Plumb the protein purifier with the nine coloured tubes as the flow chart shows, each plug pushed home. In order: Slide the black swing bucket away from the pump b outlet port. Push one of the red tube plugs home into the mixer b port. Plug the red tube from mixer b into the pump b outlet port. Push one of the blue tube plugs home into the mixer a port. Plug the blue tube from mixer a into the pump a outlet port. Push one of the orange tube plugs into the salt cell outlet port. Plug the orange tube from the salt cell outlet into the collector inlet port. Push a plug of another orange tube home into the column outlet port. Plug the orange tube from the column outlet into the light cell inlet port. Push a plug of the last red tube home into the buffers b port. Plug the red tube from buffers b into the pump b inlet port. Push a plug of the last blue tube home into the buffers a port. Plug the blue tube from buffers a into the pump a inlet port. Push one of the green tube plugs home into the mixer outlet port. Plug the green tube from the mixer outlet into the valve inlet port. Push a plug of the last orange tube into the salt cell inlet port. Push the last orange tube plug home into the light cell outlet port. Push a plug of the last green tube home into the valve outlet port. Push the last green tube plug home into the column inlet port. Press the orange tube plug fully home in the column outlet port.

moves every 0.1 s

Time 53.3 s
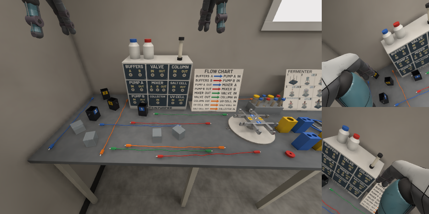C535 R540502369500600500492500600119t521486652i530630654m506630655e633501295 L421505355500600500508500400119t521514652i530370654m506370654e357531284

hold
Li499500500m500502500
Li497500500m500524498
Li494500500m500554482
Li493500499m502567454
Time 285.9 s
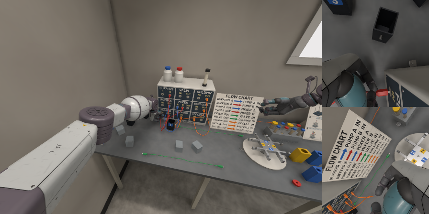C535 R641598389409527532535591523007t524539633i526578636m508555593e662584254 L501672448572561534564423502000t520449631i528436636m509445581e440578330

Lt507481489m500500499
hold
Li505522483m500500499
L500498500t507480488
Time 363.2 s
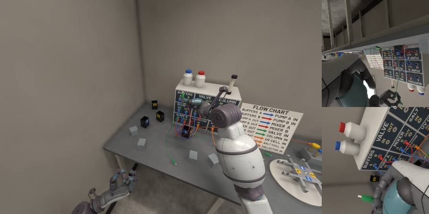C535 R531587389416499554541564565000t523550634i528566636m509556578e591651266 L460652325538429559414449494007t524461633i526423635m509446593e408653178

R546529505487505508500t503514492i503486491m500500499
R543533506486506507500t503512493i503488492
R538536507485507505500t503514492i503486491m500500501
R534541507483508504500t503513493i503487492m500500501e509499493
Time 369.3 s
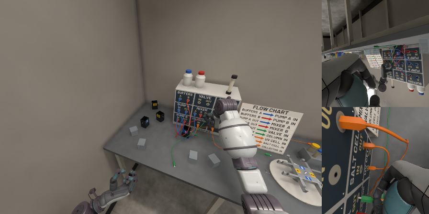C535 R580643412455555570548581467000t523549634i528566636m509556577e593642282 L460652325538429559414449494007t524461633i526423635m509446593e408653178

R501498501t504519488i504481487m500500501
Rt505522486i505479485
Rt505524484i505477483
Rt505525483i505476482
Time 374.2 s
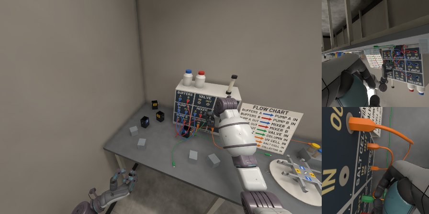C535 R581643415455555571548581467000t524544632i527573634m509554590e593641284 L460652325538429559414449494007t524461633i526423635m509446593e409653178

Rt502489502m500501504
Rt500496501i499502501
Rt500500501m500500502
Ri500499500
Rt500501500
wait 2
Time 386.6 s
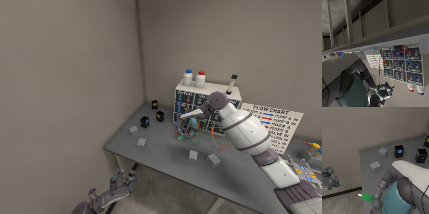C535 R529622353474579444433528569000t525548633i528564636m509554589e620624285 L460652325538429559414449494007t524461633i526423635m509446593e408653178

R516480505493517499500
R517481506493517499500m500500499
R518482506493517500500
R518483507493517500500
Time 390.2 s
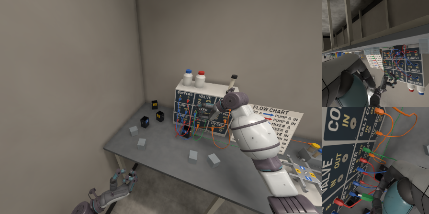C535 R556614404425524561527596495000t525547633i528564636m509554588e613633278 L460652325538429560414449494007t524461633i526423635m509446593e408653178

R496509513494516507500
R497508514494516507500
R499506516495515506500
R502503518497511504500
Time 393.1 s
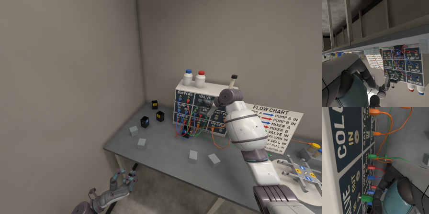C535 R563616419439523576513597481000t524547633i528564636m509554589e604634287 L460652325538429559414449494007t524461633i526423635m509446593e408653178

hold
R503500505t501507497i502493496
R505501508i502492496
R506501510t501508496i502492495
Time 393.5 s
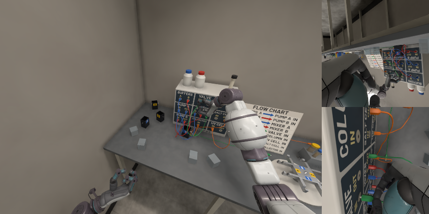C535 R563616420439523576513597481000t524548633i528565636m509555588e604633288 L460652325538429559414449494007t524461633i526423635m509446593e409653178

R507501511m500500499
R508500513i501491495
R509501515t501508496i501490494
Ri501489494
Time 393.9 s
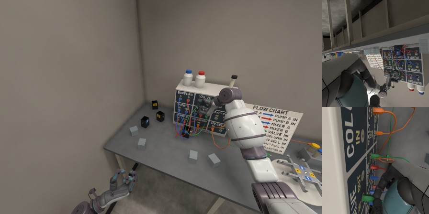C535 R564616422439523576513597481000t523549633i528566636m509555587e604632290 L460652325538429559414449494007t524461633i526423635m509446593e409653179

Rt503509496i502488493
Rm500500499
Rt504510496i502487493
Ri500486492
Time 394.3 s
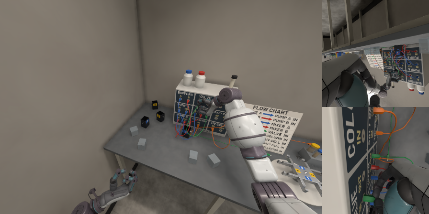C535 R564617423439523576513597481000t522550632i532567637m509555586e604632290 L460652325538429559414449494007t524461633i526423635m509446593e409653179

hold
Rt505510496i500485491m500500499
hold
Rt507511495i504484490m500500499
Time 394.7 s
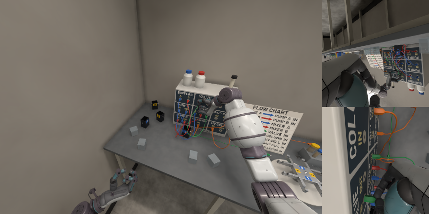C535 R564616423440523576513597481000t519550632i527567637m509555585e604632290 L460652325538429559414449494007t524461633i526423635m509446593e409653179

hold
hold
Rt507512494i504483489m500500499
hold
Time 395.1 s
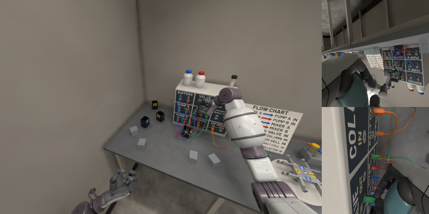C535 R564616423440523576513597481000t519551631i527567637m509555585e604632290 L460652325538429559414449494007t524461633i526423635m509446593e409653179

R504500506t507513493i504482488m500500498 L501501501500501501500
R501500502 L502503499501502503500
R499500499 L502505497502503506500
R499500499t506505497i502492493m499500503 L502505494502504507500
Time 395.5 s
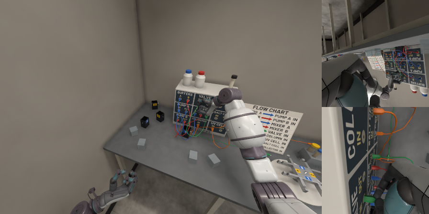C535 R564617422440523577513597481000t520550631i528566637m509555583e604633289 L460653324541430558416447495007t524461633i526423635m509445593e406652179

Rt505494500i500505497m499500507 L502504493503505508500
Rt504489502i499511499m499500508 L503505494503505509500
Rt504488503i498512500m500500503 L504504497504505509500
Rt503491502m500500503 L505504498505506510500
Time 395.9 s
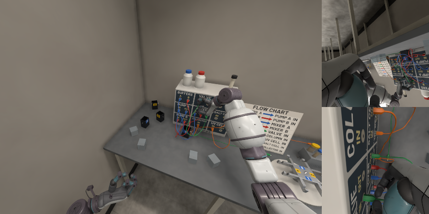C535 R563616422440523576513597481000t523543632i527573635m508554590e604633289 L462655321553433552423437498007t524461633i526423635m509446593e400650180

R502500500t501497501i500503500m500500502 L506504500505506510500
R507498498 L507503502506506510500
R511495491t499502500i500499500m500500502 L508501504507505510500
R512492479502501501500e514504482 L509500506507505510500
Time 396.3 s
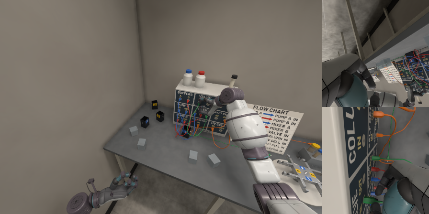C535 R565616421440523576513597481009t525538634i527578635m508554592e605633287 L465657321567438541432426498007t524461633i526423635m509446593e394649186

R512492470505502501500 L510499508508505510500
R510494466511503500500 L511498510509506510500
R507497468516504499500 L512497512509505510500
R503498475518505499500 L513495515510505510500
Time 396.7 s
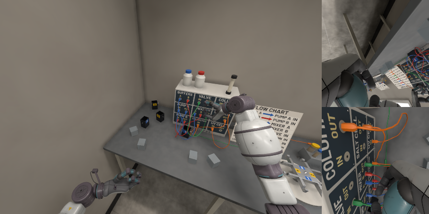C535 R570613408443512581513599495007t524539633i526578635m508554593e610640271 L470657325579445526445417493007t524461633i526423635m509446593e390650196

R501497483518505499500 L514494517511505509500
R501496487518504499500 L515492519511505509500
R501495489519503499500 L516491520511504509500
R502492488519504499500 L517489520512504508500
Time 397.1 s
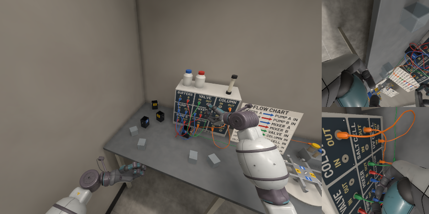C535 R571610401448491585515597520007t524539633i526578635m508554593e606649255 L477654332587453512455412482007t524461633i526423635m509445593e389650208

R502490487519504500500 L517487520513504508500
R501489487519503499500 L518485521513504508500
R501489486519503499500e487512469 L518484523513504508500e507503534
R502488485519503498500 L519483523514505507500e509502535
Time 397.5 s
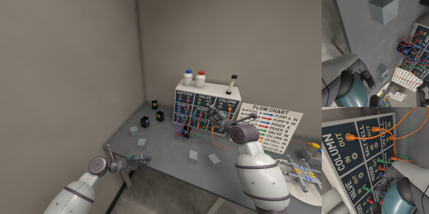C535 R572604395452469582519588544007t524539633i526578635m508554593e600655242 L485648341593462497463413468007t524461633i526423635m509446593e391651222

R502488483519503498500 L520481523514505507500
R502485481519502498500 L521479522515504507500
R501487480519502498500 L521480522515504507500
R501486478519502498500 L521478522515504506500
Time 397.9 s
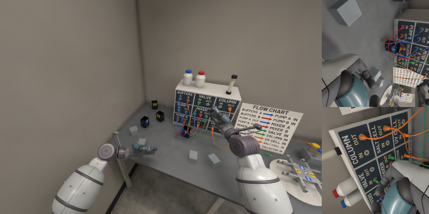C535 R573597387453450572523572565007t524539633i526578635m508554593e597658229 L494641350595474483469418451007t524461633i526423635m509446593e394651238

R501487476519502497500 L522476522515504506500
R501487474519501497500 L522475521515504506500
R500488473519501497500 L522473520516504506500
R500489471519501497500 L523473519516504506500
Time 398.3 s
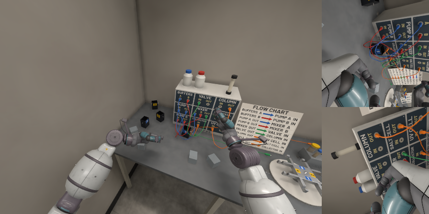C535 R573590375451434558528551581007t524539633i526578635m508554593e601656218 L503631358595487472472429436007t524461633i526423635m509446593e398648254

R499491469519500496500 L523473519516504507500
R498492468519500496500 L524471518517504507500e513490536
R498493467518500496500 L524469517517504506500e515489535
R497495467518500496500e524484484 L524471516517504506500e514488534
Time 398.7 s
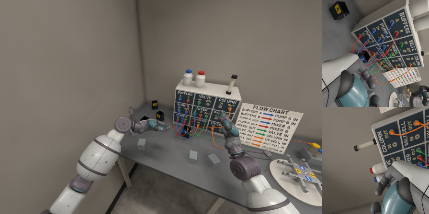C535 R572586360448424539531526591007t524539633i526578635m508554593e613649208 L513619366593504464473444422007t524461633i526423635m509445593e403644269

R497496468517499496500e520486488 L521471515516504505500
R497499474513499496500 L518477511513504504500
R497500482509499497500 L512483508509502503500
R498499491 L506491503
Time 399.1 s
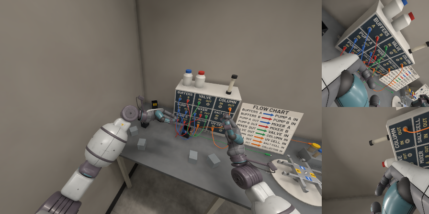C535 R570584348443421524532507595007t524539633i526578635m508554593e619645204 L521609371590518461471458414007t524461633i526423635m509446593e407638280

R499501498502499500500 L501498501501500500500
hold
hold
R500500500
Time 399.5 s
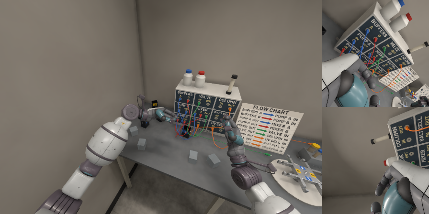C535 R570584348443421523531505595007t524539633i526578635m508554593e620644204 L521609371590518461471459413007t524461633i526423635m509446593e408638281

hold
L500500499 B500499499
B500497498
B501495496
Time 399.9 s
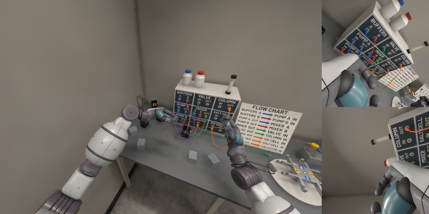C535 R570584348443421522531505595007t524539633i526578635m508554593e620644204 L521609371591518461471459413007t524461633i526423635m509446593e408638281

B501492494
B501489492
B501487491
B502485489
